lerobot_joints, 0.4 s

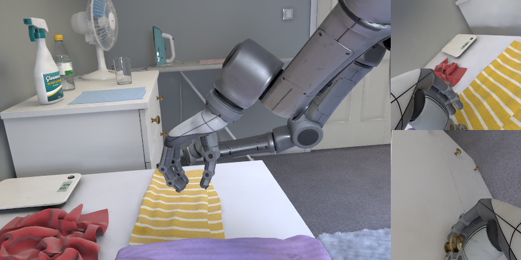R joints 20 21 6 60 -2 -30 149, 774 -547 67, 96 15 -22, -4 -71 -70, 18, tips 16 33 133, 25 66 135, 7 69 136, -11 61 132. L joints 96 58 -112 122 38 -48 95, 664 115 311, 0 0 -100, -96 29 0, 24, tips 15 -31 135, 25 -70 135, 7 -71 135, -12 -71 131. Torso joints 622. Base. Camera 677 683 581, -4 -96 -29, -100 6 -6
{"right_j1.pos": 20.4, "right_j2.pos": 20.6, "right_j3.pos": 5.9, "right_j4.pos": 59.8, "right_j5.pos": -2.5, "right_j6.pos": -29.8, "right_j7.pos": 148.7, "right_grip.pos": 17, "right_thumb_x.pos": 15.8, "right_thumb_y.pos": 33.1, "right_thumb_z.pos": 133.2, "right_index_x.pos": 25.5, "right_index_y.pos": 65.6, "right_index_z.pos": 134.9, "right_middle_x.pos": 6.8, "right_middle_y.pos": 68.6, "right_middle_z.pos": 136.0, "right_ring_x.pos": -10.9, "right_ring_y.pos": 61.1, "right_ring_z.pos": 131.6, "left_j1.pos": 96.3, "left_j2.pos": 58.2, "left_j3.pos": -111.6, "left_j4.pos": 122.2, "left_j5.pos": 38.3, "left_j6.pos": -48.3, "left_j7.pos": 94.7, "left_grip.pos": 23, "left_thumb_x.pos": 15.2, "left_thumb_y.pos": -30.6, "left_thumb_z.pos": 134.5, "left_index_x.pos": 24.7, "left_index_y.pos": -70.4, "left_index_z.pos": 135.2, "left_middle_x.pos": 6.9, "left_middle_y.pos": -71.1, "left_middle_z.pos": 135.3, "left_ring_x.pos": -11.7, "left_ring_y.pos": -71.1, "left_ring_z.pos": 130.8, "t1.pos": 622.4, "forward.pos": 0.0, "left.pos": 0.0, "turn_left.pos": 0.0}

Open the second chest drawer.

{"right_j1.pos": 16.8, "right_j2.pos": 20.7, "right_j3.pos": 6.0, "right_j4.pos": 64.2, "right_j5.pos": -1.3, "right_j6.pos": -31.7, "right_j7.pos": 147.9, "right_grip.pos": 3, "right_thumb_x.pos": 19.5, "right_thumb_y.pos": 68.7, "right_thumb_z.pos": 116.6, "right_index_x.pos": 21.6, "right_index_y.pos": 43.0, "right_index_z.pos": 125.3, "right_middle_x.pos": 5.8, "right_middle_y.pos": 55.2, "right_middle_z.pos": 130.1, "right_ring_x.pos": -10.9, "right_ring_y.pos": 61.6, "right_ring_z.pos": 131.6, "left_j1.pos": 96.3, "left_j2.pos": 58.6, "left_j3.pos": -111.6, "left_j4.pos": 122.8, "left_j5.pos": 37.9, "left_j6.pos": -48.6, "left_j7.pos": 94.9, "left_grip.pos": 23, "left_thumb_x.pos": 15.7, "left_thumb_y.pos": -30.6, "left_thumb_z.pos": 134.6, "left_index_x.pos": 24.6, "left_index_y.pos": -70.1, "left_index_z.pos": 134.8, "left_middle_x.pos": 6.9, "left_middle_y.pos": -71.0, "left_middle_z.pos": 135.4, "left_ring_x.pos": -11.6, "left_ring_y.pos": -71.1, "left_ring_z.pos": 130.8, "t1.pos": 623.0, "forward.pos": 0.3, "left.pos": -0.1, "turn_left.pos": 0.0}
